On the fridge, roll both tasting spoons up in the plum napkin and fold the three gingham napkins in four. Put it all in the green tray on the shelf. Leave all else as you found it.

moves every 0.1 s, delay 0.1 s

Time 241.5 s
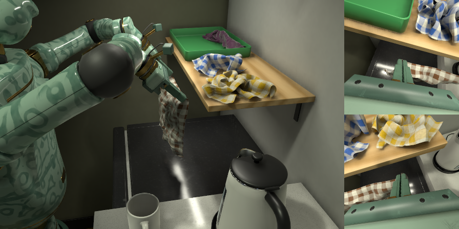C529 R507596441570571507511500401001e472545365 L497597493566574514522500402002e421568544

hold
hold
R505505501 L505505501
R510511502 L510511503500500499500
R511518502 L511517503
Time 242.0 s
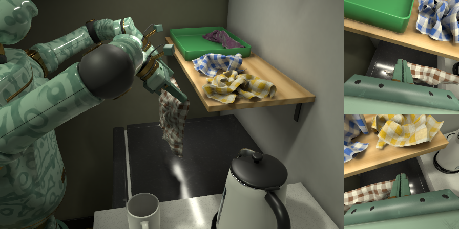C529 R509598441570571507511500401001e473547365 L499599494566574515522500402002e422570544

R506521501500500501500 L506520502500500500500
R494522498500499505500 L493522499499500505500
R482523495499499510500 L482523495498500509500
R476523494498499513500 L476523494497500512500
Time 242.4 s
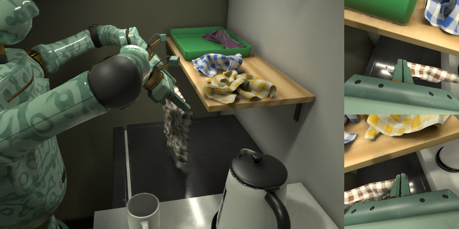C529 R507608441565576508512500401001e475552365 L498608494562578514522500402002e422574544

R474522494498499513500 L475523494497500513500
R475521495498499513500 L476522495497500513500
R477520495498499513500 L476520494497500513500
R478520494498499513500 L477519494497500513500
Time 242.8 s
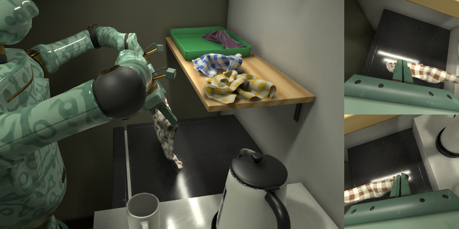C529 R497617439550586506513499401001e477556364 L487617491547588510522500402002e422574545

R477519494499499512500 L477519494497501514500
R477518495499499512500 L478519494497501514500
R478517495498499513500 L478517495497500513500
R478518495498500513500 L478517495497500513500
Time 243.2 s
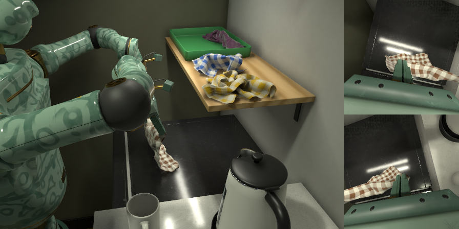C529 R488625436534594505515500401001e479561362 L478625489529596506521500402002e422575545

R479517495498500512500 L479517495497500513500
R479516495498500512500 L480516495497500513500
R480516495498500512500 L480516495497500512500
R480516495498500513500 L480516495497500512500
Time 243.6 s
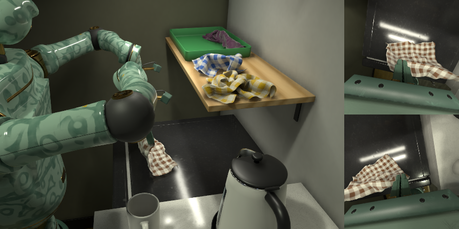C529 R479632434517599502514500401001e480567362 L470632487511599502522500402002e422577545

R481515496498500513500 L480515495497500513500
R480515496498500513500 L481515496497500513500
R481514496498500512500 L482514496497500512500
R483513496498500511500 L483513496497500512500
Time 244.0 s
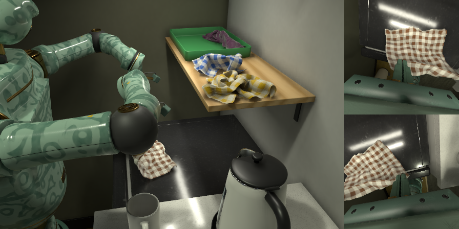C529 R471638433498600500515500401001e482574361 L462639486493600498522500402002e423579544

R486511496499500509500 L485511496498500510500
R489508497499500507500 L489508497499500508500
R492505498499500505500 L492505498499500505500
R495502499
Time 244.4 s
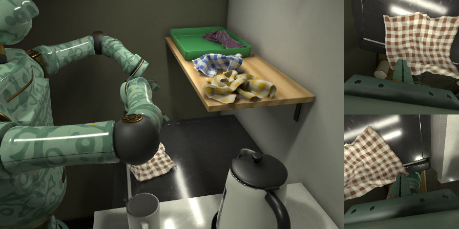C529 R466642432488599498515500401001e482578361 L457642484481598496522500402002e424581544

R498501499500500501500
hold
hold
hold
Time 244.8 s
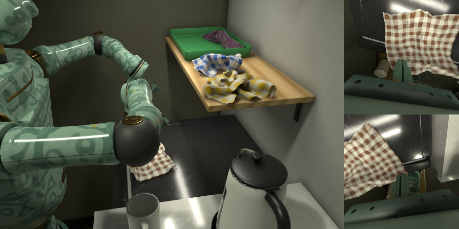C529 R466642432487599498515500401001e482578361 L457642485481598496522500402002e424581544

L499500500
R500499501
R502498505500498499500 L498498504500498499500
R505497510500495497500 L497497508501496498500
R508497515501492495500 L496497513501494496500
R511497518502491494500 L496497514502493494500
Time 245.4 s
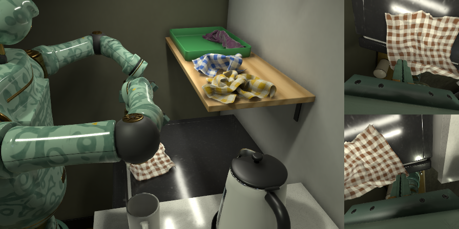C529 R468641434489599497519499402001e482577365 L456642487483598496526500403002e420581546

R514497519502492493500 L499497514502493493500
R516498518502493492500 L501499514503493493500
R518501517503494491500 L505501514503494492500
R520503516504495490500 L509503513504495491500
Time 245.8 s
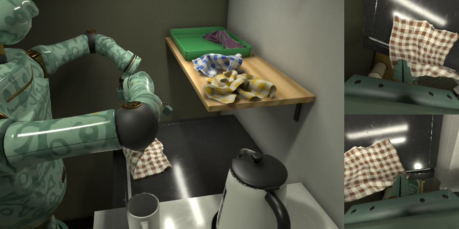C529 R474641442500600499530500405001e481574371 L456641493493600498535500406002e414581550

R521504515504495489500 L513504512504496491500
R521505514504496489500 L515505512504496490500
R520506512504498490500 L516506512504497491500
R518508510504499490500 L516508510504499491500
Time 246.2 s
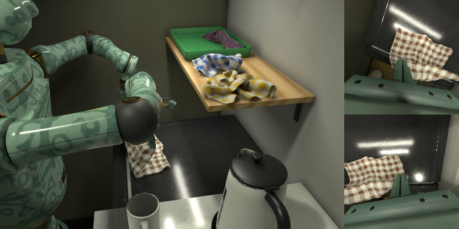C529 R483643448514599505536500407001e481575374 L461643498507600503541500409002e412583551

R518512508504500491500 L517512509504500492500
R518515507504500491500 L517514508504500492500
R516517507504500491500 L516517507503499492500e502507499
R514517507503500491500 L514518507503499493500e502508499
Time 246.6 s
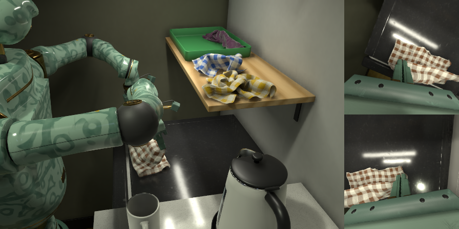C529 R491648452527596511537500407001e481579376 L469649502518598509541500409002e412586551

R511519505503500493500 L512518506503500493500
R510518505503499493500 L510518505503500494500
R508518503502500494500e499509504 L508518504502500495500
R506516503502500495500 L506516503501500496500
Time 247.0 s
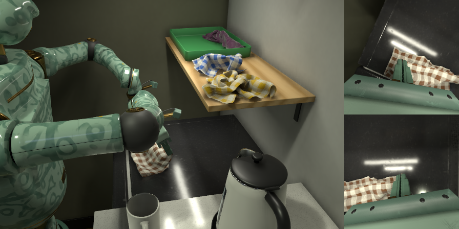C529 R495656454537592514537500407001e481583378 L474657504526596512542500409002e413591550

R504513502502500496500 L504512502501500497500
R501510501 L502509500501500498500
hold
L499501500
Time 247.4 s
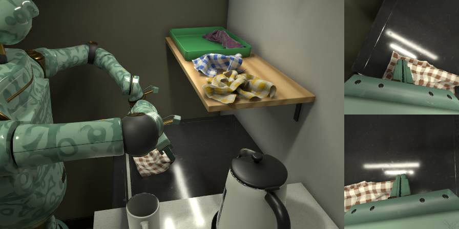C529 R497662455541590516537500407001e481586378 L475662505530594514542500409002e413593550

R500499500
hold
hold
R501502500500500499500 L502502500
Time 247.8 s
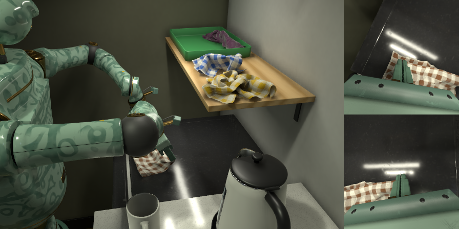C529 R497662455541590516537500407001e481586378 L475662505530594514542500409002e413593550

R503505500 L503505501500500499500
R504508501 L504508502501501499500
R505509501501500499500 L504510503501501499500
R504510501 L504512503500501499500
